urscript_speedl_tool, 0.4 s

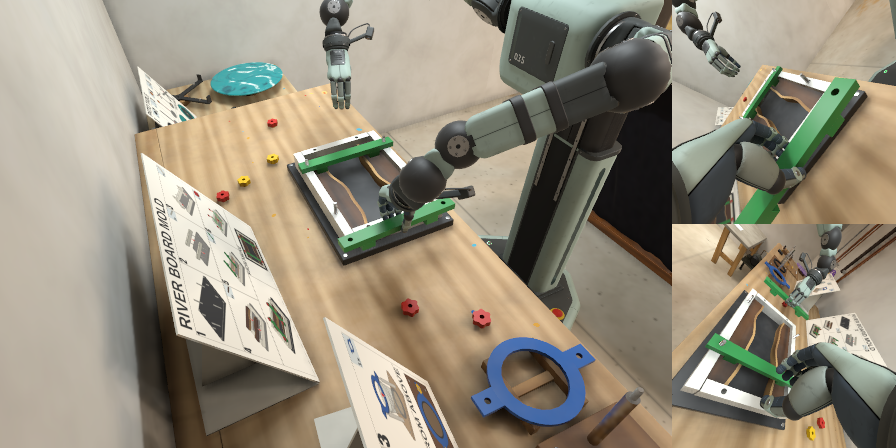R -14 508 969, 0 100 -1, 1 -1 -100, 33, tips 13 16 105, 17 62 105, 3 62 105, -10 63 103. L 84 579 601, 0 100 0, 30 0 -95, 22, tips 14 -21 105, 18 -56 105, 3 -55 105, -11 -53 103. Base. Camera 681, -5 69 72, 100 7 0

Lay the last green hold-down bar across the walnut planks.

speedl(in_tool([0.000, -0.001, 0.000, 0.00, 0.00, 0.00]), a=5) # right
rq_move(151) # right
set_thumb([0.000, 0.000, 0.000]) # right
set_index([0.000, 0.000, 0.000]) # right
set_middle([0.000, 0.000, 0.000]) # right
set_ring([0.000, 0.000, 0.000]) # right
speedl(in_tool([0.018, -0.216, -0.033, 0.00, 0.00, 0.00]), a=5) # left
rq_move(232) # left
set_thumb([0.000, 0.000, 0.000]) # left
set_index([0.000, 0.000, 0.000]) # left
set_middle([0.000, 0.000, 0.000]) # left
set_ring([0.000, 0.000, 0.000]) # left
set_base([0.000, 0.000, 0.000])
